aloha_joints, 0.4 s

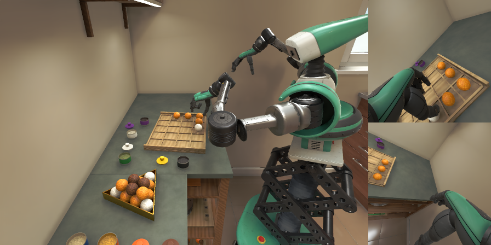R joints 122 70 -73 129 -93 95 -122, 421 -210 250, 0 0 -100, 100 0 0, 96, tips 15 -12 123, 21 106 124, 4 106 125, -13 107 122, -28 104 102. L joints 88 47 -72 123 42 -98 81, 523 131 101, 14 4 -99, -96 -25 -15, 33, tips 15 -13 124, 15 -80 125, 7 -44 74, -10 -40 66, -21 -39 60. Torso joints 204. Camera 70 963 544, 48 -74 -47, -84 -54 -1
[1.530, 0.815, -1.255, 2.145, 0.728, -1.709, 1.406, 0.35, 0.015, -0.013, 0.124, 0.015, -0.080, 0.125, 0.007, -0.044, 0.074, -0.010, -0.040, 0.066, -0.021, -0.039, 0.060, 2.122, 1.218, -1.274, 2.246, -1.616, 1.663, -2.130, 1.00, 0.015, -0.012, 0.123, 0.021, 0.106, 0.124, 0.004, 0.106, 0.125, -0.013, 0.107, 0.122, -0.028, 0.104, 0.102, 0.204]

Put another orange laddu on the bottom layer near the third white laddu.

[1.497, 0.769, -1.318, 2.117, 0.669, -1.663, 1.448, 0.35, 0.015, -0.013, 0.124, 0.015, -0.080, 0.125, 0.007, -0.044, 0.074, -0.010, -0.040, 0.065, -0.021, -0.039, 0.059, 2.118, 1.220, -1.276, 2.247, -1.617, 1.659, -2.131, 1.00, 0.015, -0.012, 0.123, 0.021, 0.106, 0.124, 0.004, 0.106, 0.125, -0.013, 0.107, 0.122, -0.028, 0.104, 0.102, 0.205]
